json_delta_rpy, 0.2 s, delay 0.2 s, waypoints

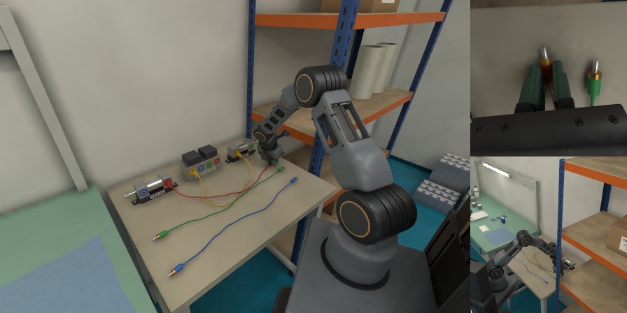R 401 -387 818, -12 -36 -92, -96 28 2, 13. Base. Camera 162 456 1383, 38 -76 -53, -89 -45 -1

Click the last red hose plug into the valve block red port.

{"arm": {"position": {"x": 0.4, "y": 0.8, "z": 28.4}, "rotation": {"roll": 0.0, "pitch": 0.1, "yaw": 5.8}, "grip": 0.00}, "base": {"forward": -0.1, "left": 0.0, "turn_left": 0.0}}
